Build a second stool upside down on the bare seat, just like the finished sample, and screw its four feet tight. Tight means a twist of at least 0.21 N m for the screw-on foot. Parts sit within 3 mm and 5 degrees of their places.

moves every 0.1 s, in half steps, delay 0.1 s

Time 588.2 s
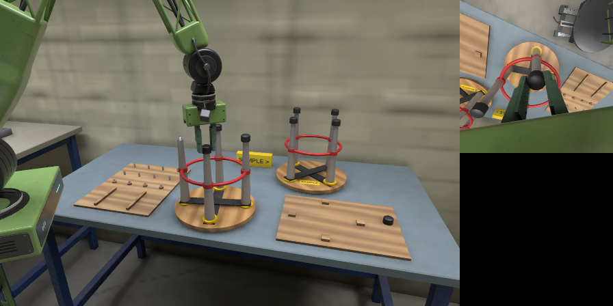C521 R484585462500600500404500472028e430420444

R500500500500578500500
R500500500500578500500
R501500502500578500500
R501500502500580500500
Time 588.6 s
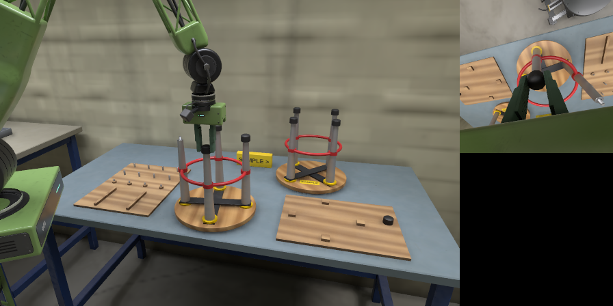C521 R484585462500600500405500532028e430420444

R501500502500580500500
R501500502500578500500
R501500502500578500500
R501500502500580500500
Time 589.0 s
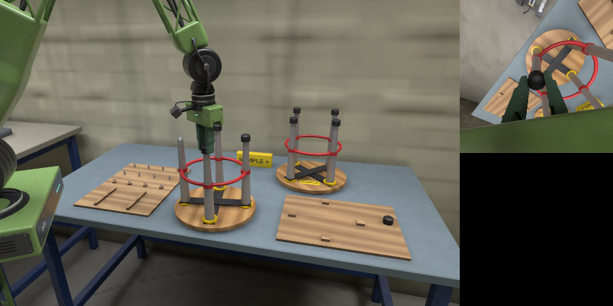C521 R484585462500600500440500580028e430420444

R501500502500578500500
R501500502500568500500
R501500502500562500500
R501500502500560500500
